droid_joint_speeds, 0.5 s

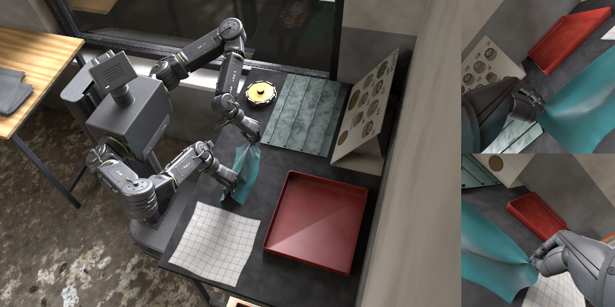R joints 116 27 -119 127 59 -69 107, 451 -47 104, 0 0 -100, 100 4 0, 0, tips 13 39 102, 19 44 106, 4 35 101, -11 38 102, -23 40 92. L joints 113 52 -119 137 53 -72 95, 443 159 104, 0 0 -100, -100 -4 0, 0, tips 14 -41 101, 19 -48 106, 5 -47 105, -10 -41 103, -23 -42 92. Torso joints 636. Base. Camera 949 -679 1422, -35 47 -81, 90 42 -14

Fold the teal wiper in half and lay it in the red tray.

[0.09, 0.04, 0.07, 0.01, 0.14, -0.02, -0.09, 1.00, 0.000, 0.002, 0.001, 0.000, 0.000, 0.000, 0.001, -0.002, 0.000, 0.000, 0.000, 0.000, 0.000, 0.000, 0.000, 0.10, 0.02, 0.07, 0.00, 0.16, -0.03, -0.08, 1.00, 0.000, 0.000, 0.000, 0.000, 0.000, 0.000, 0.000, 0.000, 0.000, 0.000, 0.000, 0.000, 0.000, 0.000, 0.000, 0.000, 0.000, 0.000, 0.000]
